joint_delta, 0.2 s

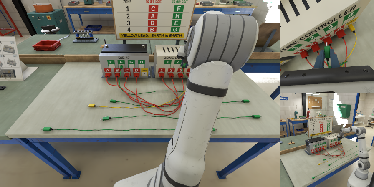R joints 34 17 93 4 43 6, 574 -334 156, 39 -21 -90, -65 -75 -11, 15. Torso joints 353. Base. Camera 3 125 550, 70 -22 -68, -30 -95 0

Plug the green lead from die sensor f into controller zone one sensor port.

R481488512550508391485 B500500500
